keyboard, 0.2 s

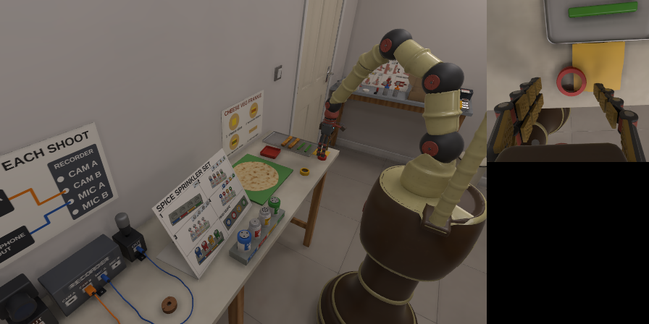R 471 778 1319, -1 100 -1, 56 1 83, 78. Base. Camera 1695, 1 55 84, 100 -1 0

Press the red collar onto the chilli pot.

> d1 w1
